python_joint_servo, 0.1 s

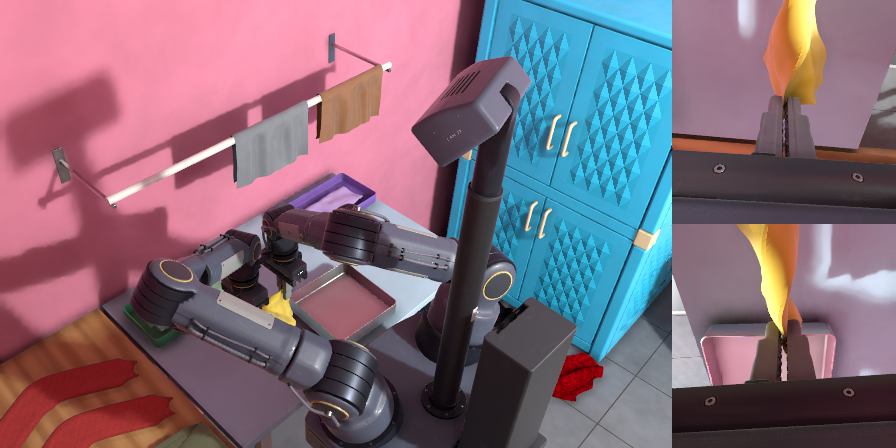R joints -68 79 -65 95 -122 -59 76, 449 13 167, 0 0 -100, 100 5 0, 4. L joints 24 54 48 106 -69 64 -25, 445 131 167, 0 0 -100, -100 -5 0, 2. Torso joints 591. Base. Camera -445 721 1351, 54 -53 -65, -69 -72 2
right.servo_j([-1.188, 1.370, -1.142, 1.652, -2.130, -1.030, 1.322])
right.gripper.move(0.004)
left.servo_j([0.420, 0.943, 0.833, 1.859, -1.204, 1.111, -0.443])
left.gripper.move(0.002)
torso.move(0.591)
base.move(0.000, 0.000, 0.000)

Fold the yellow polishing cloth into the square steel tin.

right.servo_j([-1.128, 1.346, -1.169, 1.649, -2.141, -1.019, 1.266])
right.gripper.move(0.000)
left.servo_j([0.331, 0.982, 0.826, 1.776, -1.198, 1.137, -0.434])
left.gripper.move(0.000)
